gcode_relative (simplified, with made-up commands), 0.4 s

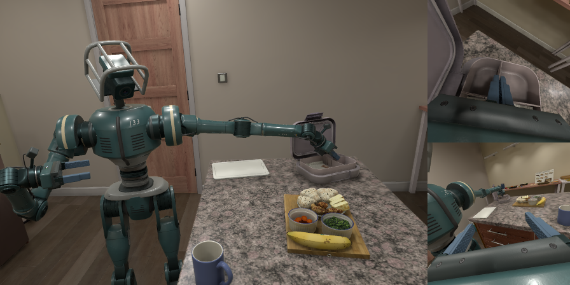R 383 -75 255, -27 96 -7, 96 27 1, 110. L 135 960 69, -5 72 -69, 99 12 6, 2. Base. Camera 1268 233 597, -94 12 -32, 15 99 -7

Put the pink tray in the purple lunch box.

T2 G91 G1 X1.3 Y0.5 Z10.3 A-0.4 B2.8 C0.0 S0.0
